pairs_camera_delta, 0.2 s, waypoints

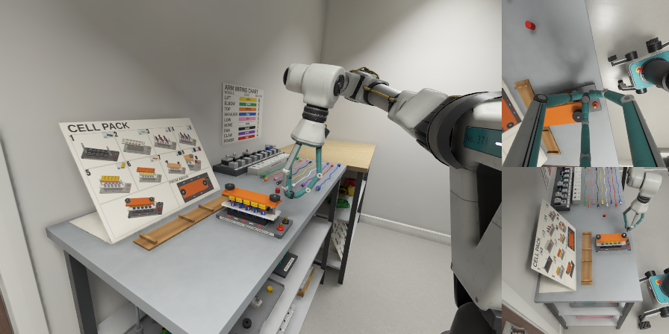R 112 71 619, -21 92 34, 25 38 -89, 13, tips 0 -12 199, 12 7 199, -11 6 199. Base. Camera 325, 5 -96 -27

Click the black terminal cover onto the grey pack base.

position x=-8 y=+34 z=-13 rotation rx=-0.6 ry=+1.3 rz=+0.3 grip=-12 thumb thumb_x=+0 thumb_y=+9 thumb_z=-3 index index_x=-12 index_y=-7 index_z=-5 middle middle_x=+14 middle_y=-6 middle_z=-5 | base forward=+0 left=+1 turn_left=+0.0
